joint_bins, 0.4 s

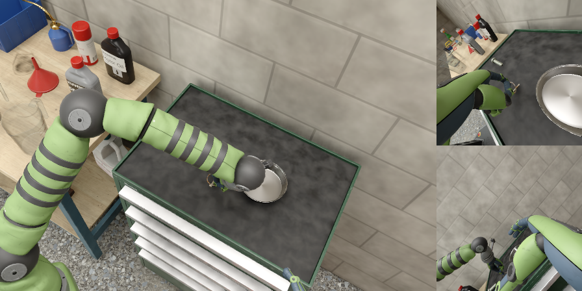R joints -17 20 -15 118 -76 -56 120, 579 -1 256, -15 98 -11, 99 16 6, 118, tips 15 -28 141, 23 110 144, 6 110 144. L joints 16 33 31 93 123 -91 -36, 613 311 69, 6 -13 -99, 36 -92 14, 0, tips 35 -91 108, 30 -118 143, 5 -30 67. Torso joints 466. Camera 400 -144 1031, 20 53 -82, 96 -26 7

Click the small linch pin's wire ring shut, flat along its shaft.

128 128 128 128 128 128 128 255 128 128 128 128 128 128 128 128 128 144 109 138 150 122 152 76 0 128 128 128 128 128 128 128 128 128 128
